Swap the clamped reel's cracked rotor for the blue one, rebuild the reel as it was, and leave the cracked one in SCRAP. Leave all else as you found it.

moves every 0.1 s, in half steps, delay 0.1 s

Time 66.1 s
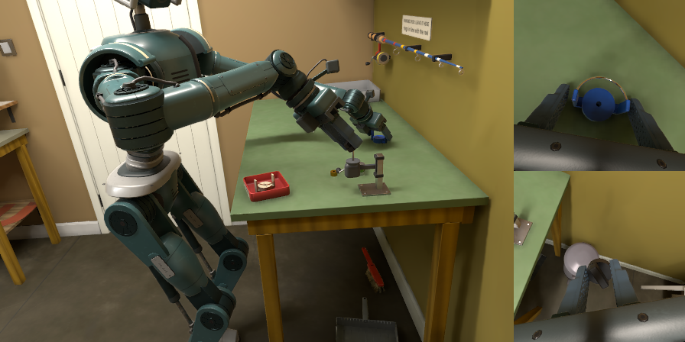C524 R547573428566575489534458416028e457535382 L604623571554574540559500419075e512563587

hold
hold
hold
hold
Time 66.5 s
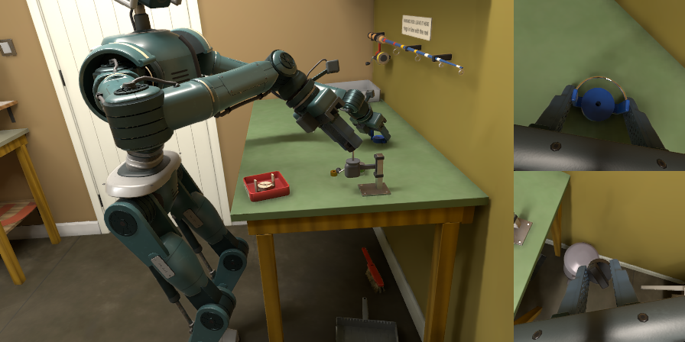C524 R547573428566575489534458416028e457535382 L604623571554574540559500419062e512563587

hold
L500480500500500500494
L499456496
L494428487500502500500
L486416473500508500500
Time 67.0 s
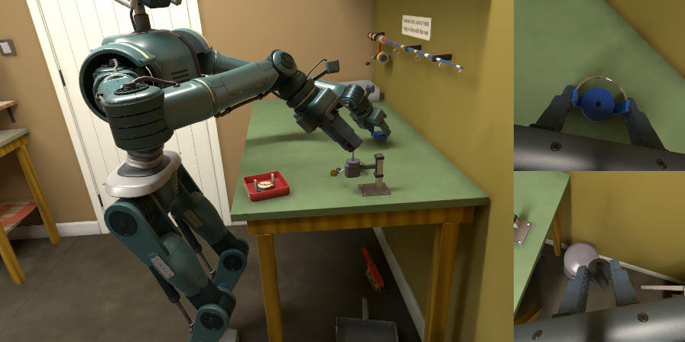C524 R547573428566575489534458416028e457535382 L603617571554574539559500419061e512561589

L475418447500514500500
L465434427500520500500
L459444412500524500500
L458450408500526500500
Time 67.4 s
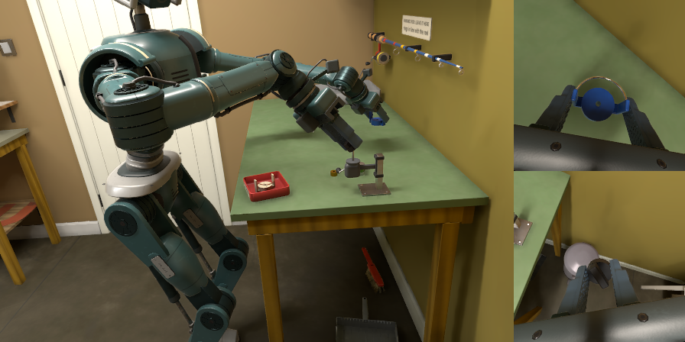C524 R547573428566575489534458416028e457535382 L598601558559574533549500413061e512556593

L457452406500526500500
L456452404500526500500
L455450407500526500500
L457450406500526500500
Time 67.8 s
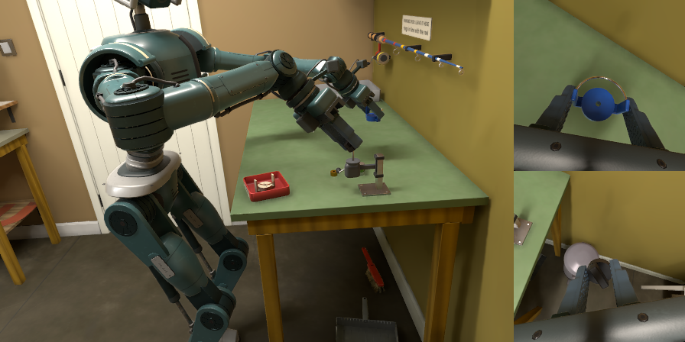C524 R547573428566575489534458416028e457535382 L589591539564574521532500405061e514553592

L455452405501526502500e514478469
L455454405501526502500e515476465
L454460403500524500500
L453470401500522500500
